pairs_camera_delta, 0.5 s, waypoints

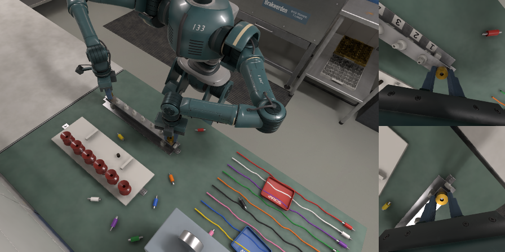R -349 -141 993, -8 57 82, -28 -80 53, 27. L -73 45 894, -9 56 83, 97 24 -6, 27. Base. Camera 834, 9 -57 -82

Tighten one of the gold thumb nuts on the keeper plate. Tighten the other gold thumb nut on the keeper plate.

R: position x=+0 y=-1 z=-1 rotation rx=-4.1 ry=+29.7 rz=+43.2 grip=-27 | L: position x=+1 y=+1 z=-1 rotation rx=-4.8 ry=+29.1 rz=+43.3 grip=-27 | base forward=+0 left=+0 turn_left=+0.0
